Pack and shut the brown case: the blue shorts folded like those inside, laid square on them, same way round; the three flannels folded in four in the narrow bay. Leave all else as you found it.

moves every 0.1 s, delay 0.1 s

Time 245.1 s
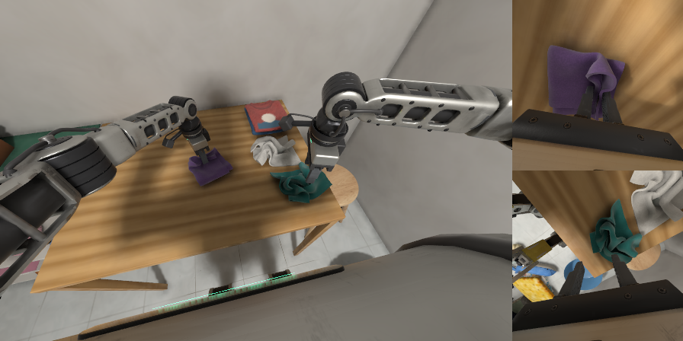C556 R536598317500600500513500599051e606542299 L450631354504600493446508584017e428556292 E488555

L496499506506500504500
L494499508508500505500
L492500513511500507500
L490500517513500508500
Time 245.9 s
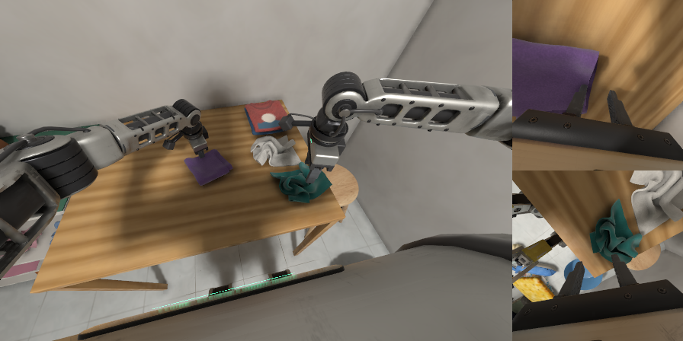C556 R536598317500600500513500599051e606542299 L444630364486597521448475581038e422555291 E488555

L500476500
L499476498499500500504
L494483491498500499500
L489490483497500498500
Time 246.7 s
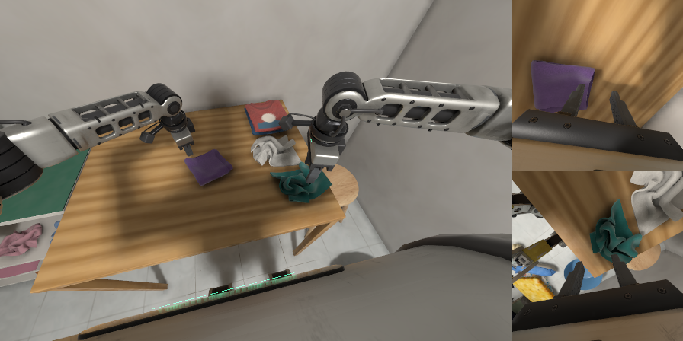C556 R536598318500600500513500599051e606542299 L438616356488597519447478582047e407548286 E488555

L486494478496500498500
L487493478496500497504e480493486
L487493479497500497500
L487494479497500498500
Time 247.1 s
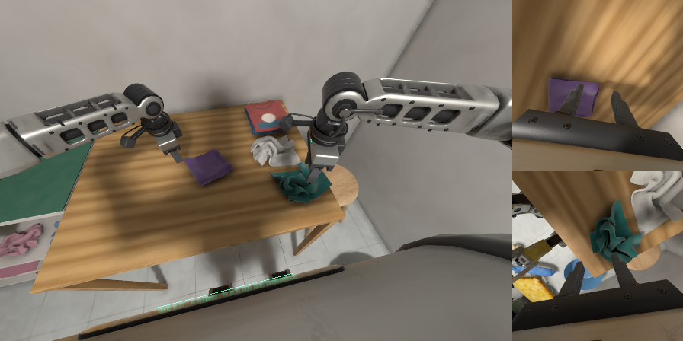C556 R536598318500600500513500599051e606542299 L432613345492599513447485583051e398546280 E488555

L487494479496500498500
L487493479496500498504
L487493479496500498500
L487493479496500498503
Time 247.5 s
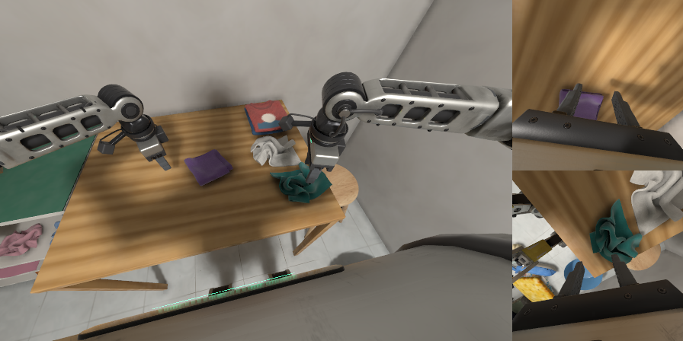C556 R536598317500600500513500599051e606542299 L426610336495600508446491584055e390545273 E488555

L487493479496500498500
L487493479497500498500
L487493479497500498500
L487494480496500498500
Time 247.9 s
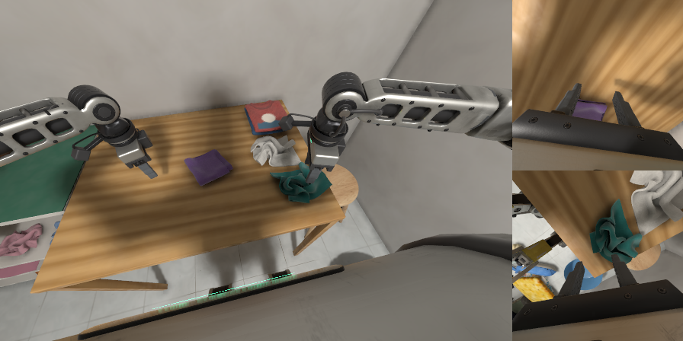C556 R536598317500600500513500599051e606542299 L421607328498600503446496584058e384543265 E488555

L493496488
L498499496499500499503
L500500500
hold
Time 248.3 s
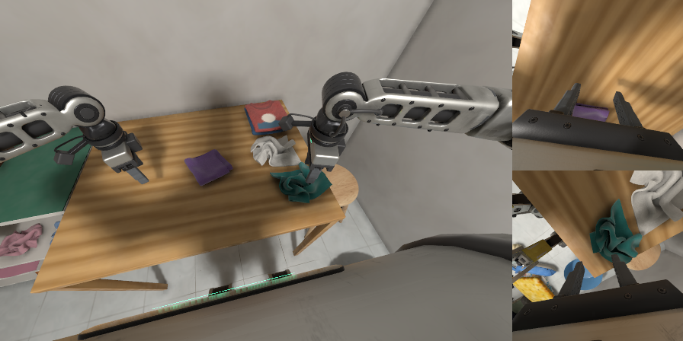C556 R536598317500600500513500599051e606542299 L417605322500600500446500584061e381542260 E488555

hold
hold
L514506505501500501500
L529512509502500502500
L535515511502500502500e516507522
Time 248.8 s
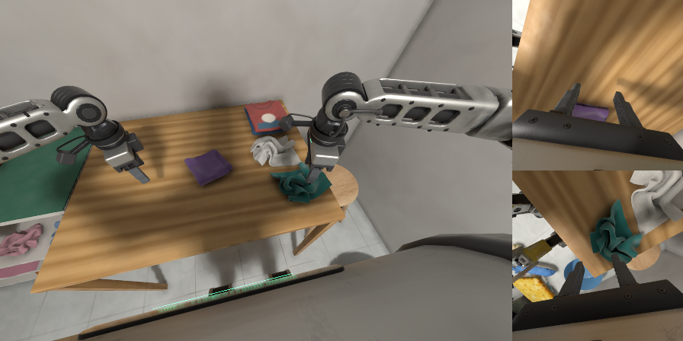C556 R536598318500600500513500599051e606542299 L418605323500600500446500584061e382542262 E488555

L534514511502501501500e517506522
L533513511503501501500
L533514510503500501500
L534514510502500501500
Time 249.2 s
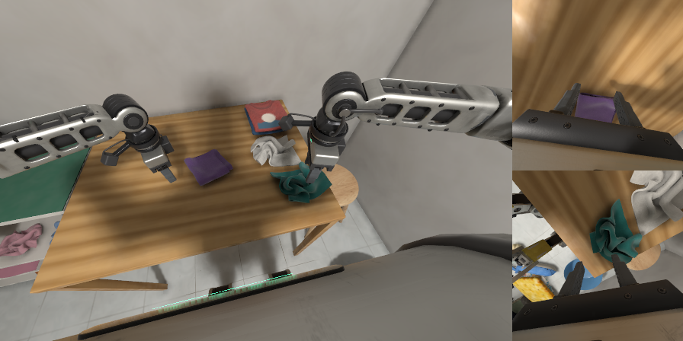C556 R536598317500600500513500599051e606542299 L433611327497600503447496585061e390546272 E488555

L534514511502500501500
L534514511502500502500
L533514510503501502500
L533514510503501501500
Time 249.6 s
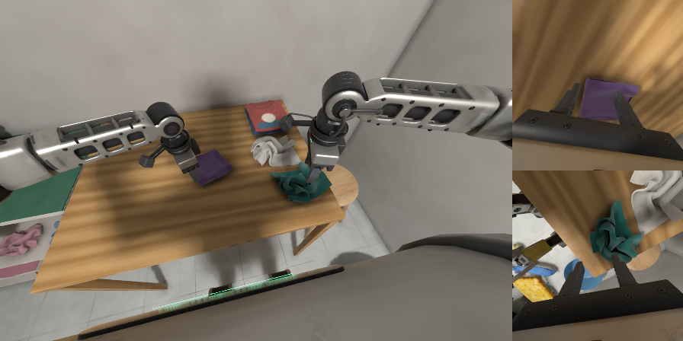C556 R536598317500600500513500599051e606541299 L450619333495600507447491584061e401551281 E488555

L531514510502500501500
L519515507e519505509
L506516502
L500516500
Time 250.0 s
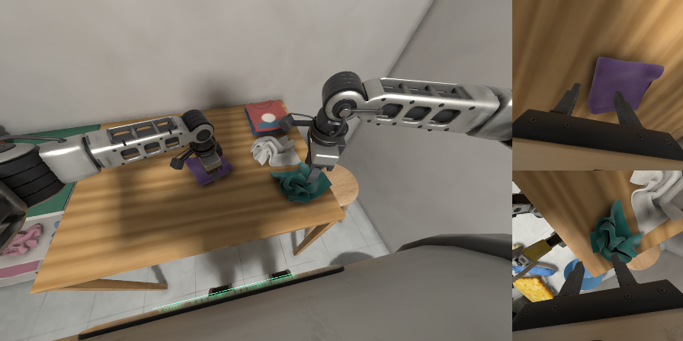C556 R536598317500600500513500599051e606541299 L462625336493599510448488584061e412555286 E488555

L500517500
L500517500
L500516500
L500510499
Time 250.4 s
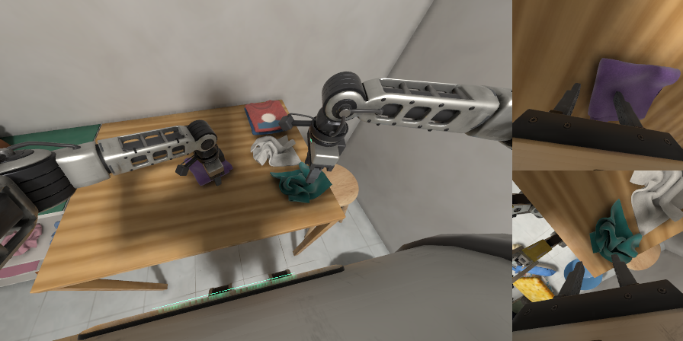C556 R536598317500600500513500599051e606542299 L462632337493599510448488584061e414558286 E488555

hold
hold
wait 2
L500502500
hold
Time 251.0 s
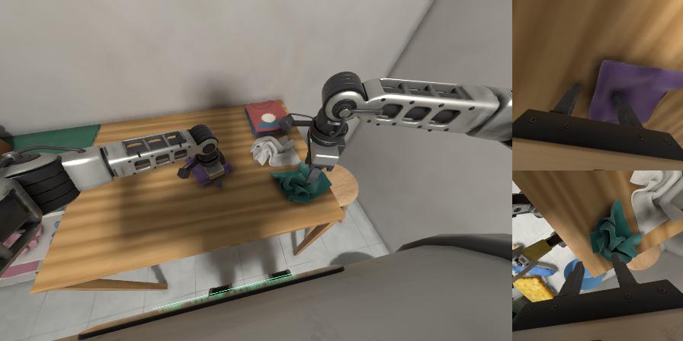C556 R536598318500600500513500599051e606542299 L462635337493599510448487584061e414559286 E488555

L500503499
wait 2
L500502500500500499487
L499502501
L498502502499500500483
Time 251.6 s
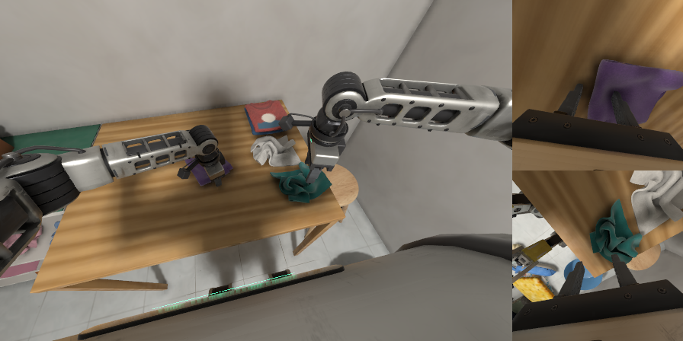C556 R536598318500600500513500599051e606542299 L462635337493599511447487584048e414559286 E488555

L497502503
L497503503499500500490
L496503504499500499490
L497503504499500499490
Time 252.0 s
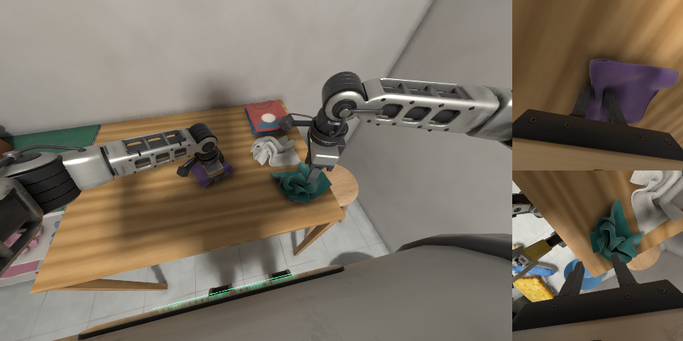C556 R536598318500600500513500599051e606542299 L461635338493599511448487584027e414559286 E488555

L496503504499500500490
L496503504499500500491
L496503503500500500491
L498503501500500500495
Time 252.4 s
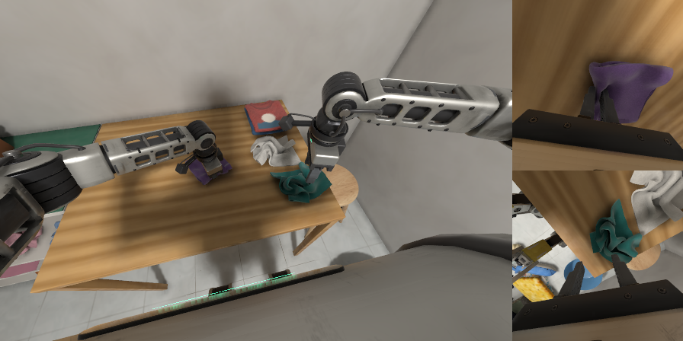C556 R536598318500600500513500599051e606542299 L460634340494599510448488584010e415559286 E488555

L498503500500500500495
L498503500500500500495
L498503500500500501495
L499502500
hold
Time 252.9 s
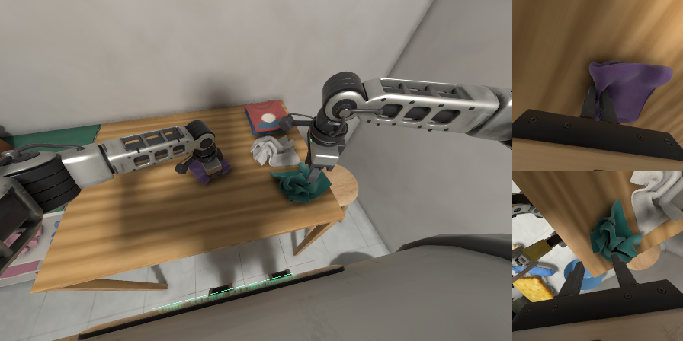C556 R536598318500600500513500599051e606542299 L460634340494599511448488585009e415559286 E488555

hold
L498495501501500501500
L497488502502500501500
L497484503503500501500
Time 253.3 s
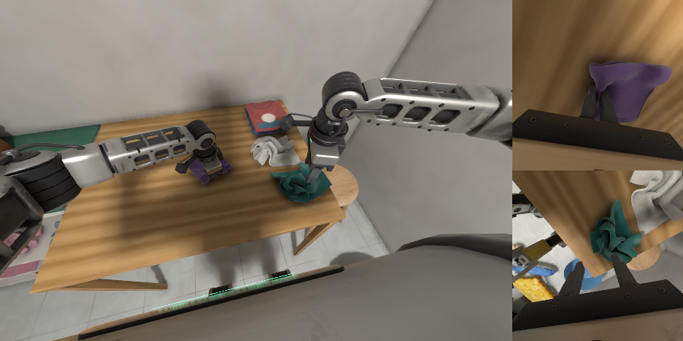C556 R536598318500600500513500599051e606542299 L460633340493599511448487584009e414558286 E488555

L497482502503500502500
R503496499 L497478501504502503500
R505493499 L497474501505503503500
R506492499 L497473500505504503500
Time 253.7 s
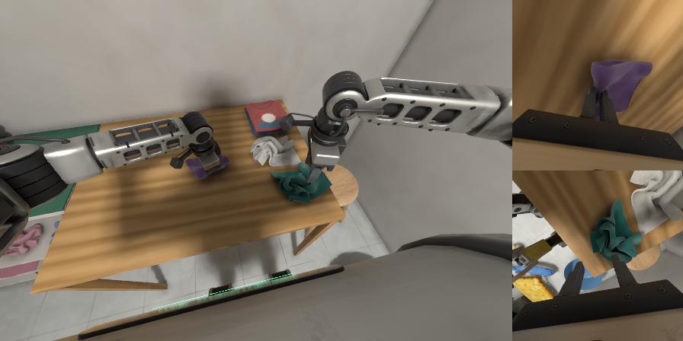C556 R537597317500600500513500599051e606541299 L459625341491598516450481584009e411554286 E488555

R506492498 L497472501505504503500
R506492498 L497472501505504503500
R506492499 L497473500505504503500
R506491499 L496473500505504503500e491483499
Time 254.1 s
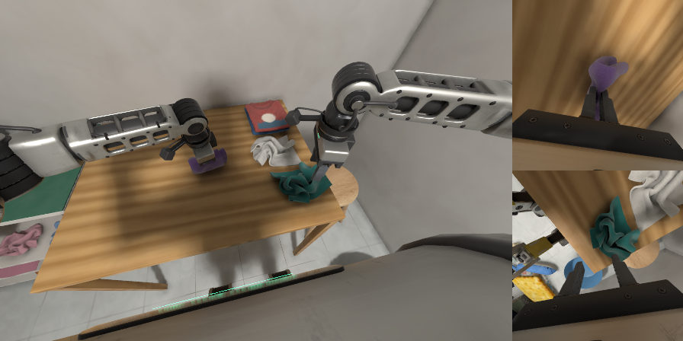C556 R539593317500600500513500599051e609539297 L458613341488596524455473585008e407549286 E488555

R506492498 L497472499505504503500
R507493498 L498471495504505502500
R506494499 L499470491503507501500
R506494499 L499470489503507501500
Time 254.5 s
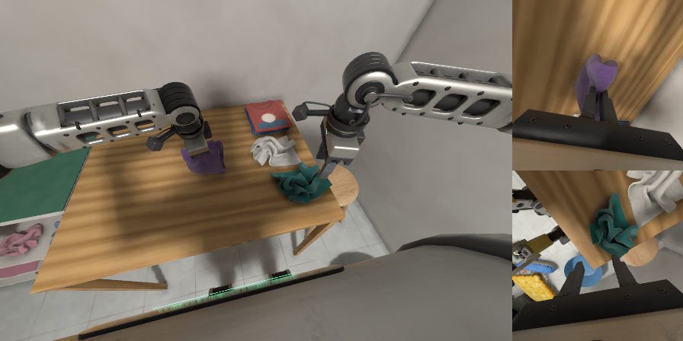C556 R542590316500600500513500599051e611537294 L456600340486594532462466586008e403542285 E488555

R506495498 L500470489503507501500
R506495498 L500470488502507502500
R506494499 L500469489502507502500
R506494499 L500469489503507501500
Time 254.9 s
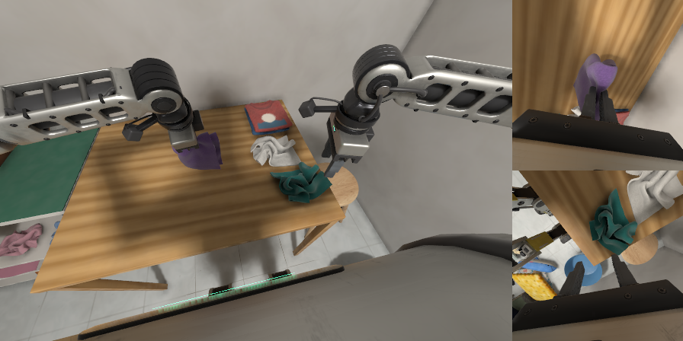C556 R545587315500600500513500599051e613536292 L456587335488592537472461588008e398536282 E488555

R506495498 L499472489503506501500
L500483493502504501500e494487496
Le499493499
R500500501
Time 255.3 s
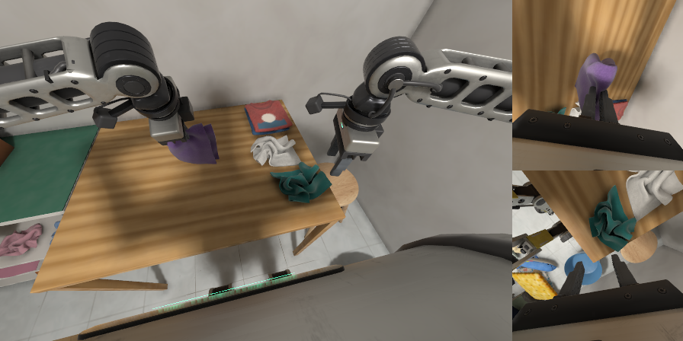C556 R547585315500600500513500599051e615535290 L456575331491591541480458588008e395530280 E488555

L500501501500501500500
hold
hold
hold
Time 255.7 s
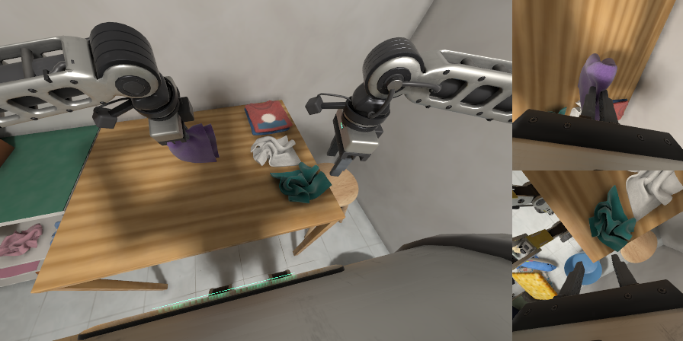C556 R547586315500600500513500599051e615535290 L456576331491591541480458589008e395530280 E488555

hold
hold
hold
hold
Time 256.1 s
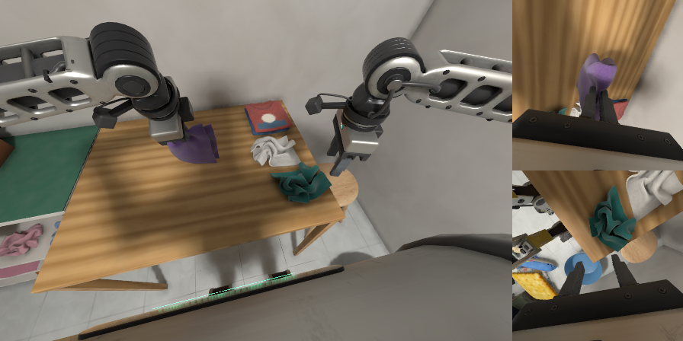C556 R547586315500600500513500599051e614535290 L456576331491591541480458589008e395530280 E488555

hold
hold
hold
hold
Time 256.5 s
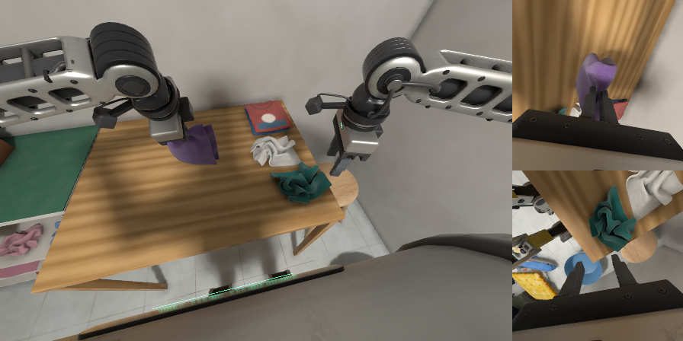C556 R547586315500600500513500599051e614535290 L456576331491591541480458589008e395530280 E488555

hold
hold
hold
hold
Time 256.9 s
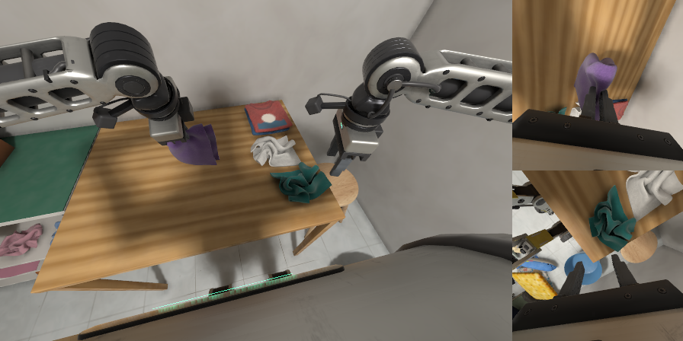C556 R547586315500600500513500599051e614535290 L456576331491591541480458589008e395530280 E488555

hold
hold
B494500500
B481500500
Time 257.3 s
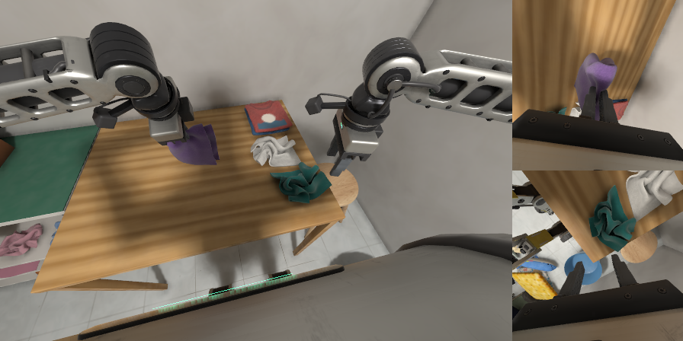C556 R547586315500600500513500599051e614535290 L456576331491591541480458589008e395530280 E488555

B466500500
B454500500
B447500500
B444500500
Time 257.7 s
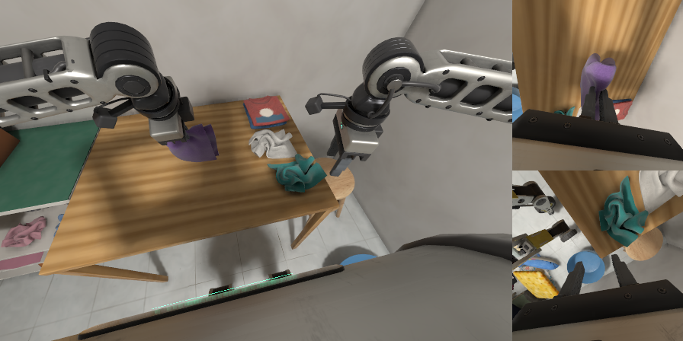C556 R547586315500600500513500599051e614535290 L456576331491591541480458589008e395530280 E488555

B446500499
B453500499
B464500500
B478500500
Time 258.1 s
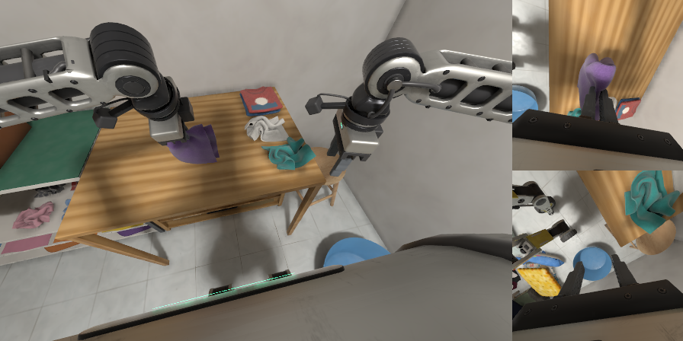C555 R547585315500600500513500599051e614535291 L456576331491591541480458588008e395530281 E488555

B492500501
B500500504
B502500510
B501500518
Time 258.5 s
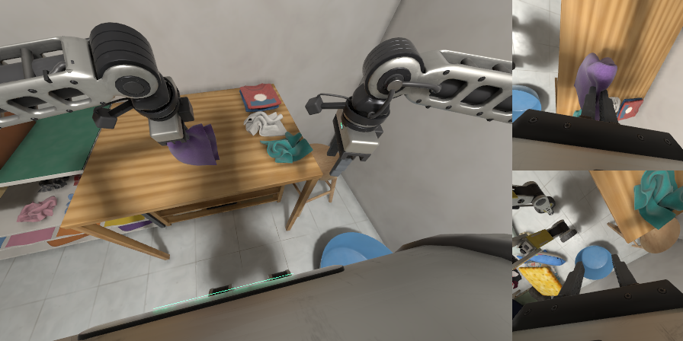C555 R547586315500600500513500599051e614535291 L456576331491591541480458588008e395530280 E488555

L500499499 B500500525
B499500531
L499500500 B499500537
B500500543
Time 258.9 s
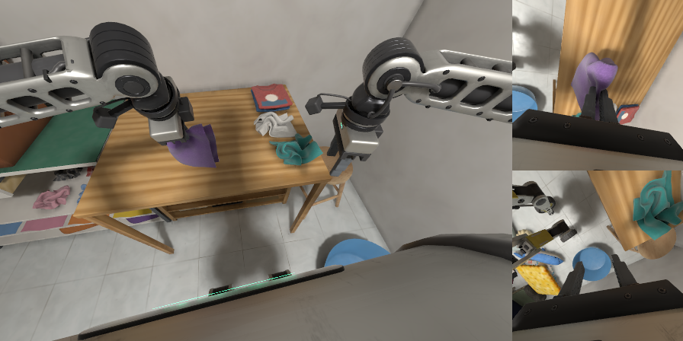C556 R547586315500600500513500599051e614535292 L456576331491591541480458589008e394530278 E488555

R499500500 B500500549
B500500555
B500500560
L499499499500499500500 B500500564
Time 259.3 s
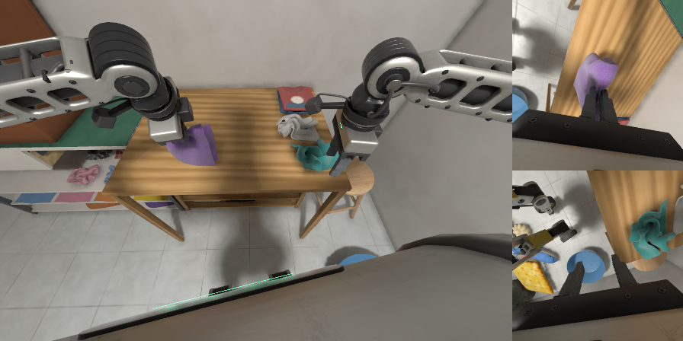C556 R547586315500600500513500599051e614535290 L456576331491591541481458589008e395530280 E488555

B500500569
L500500500 B500500572
B500500575
B500500578
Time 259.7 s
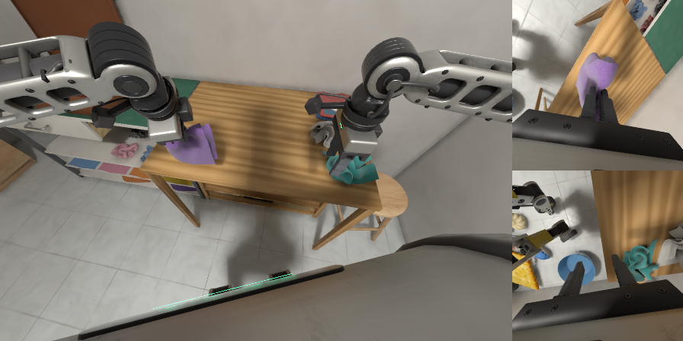C556 R547586315500600500513500599051e612535294 L456576331491591541481458589008e393530277 E488555

B500500580
R499500500 B500500581
B500500582
B500500582
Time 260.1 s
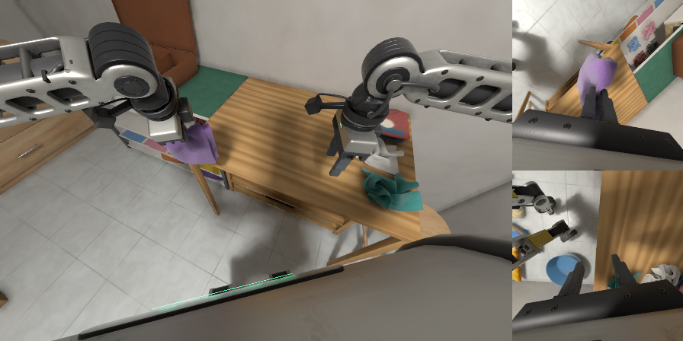C556 R547586315500600500513500599051e614535290 L456576331491591541481458589008e395530280 E488555

B500500582
L500500500500499500500 B500500581
B500500579
B500500577
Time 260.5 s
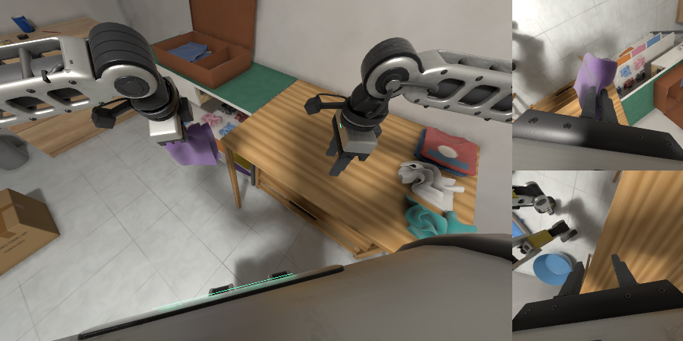C556 R547586315500600500513500599051e614535291 L456576331491591541480458589008e395530280 E488555

B500500574
B500500571
B500500568
B500500563
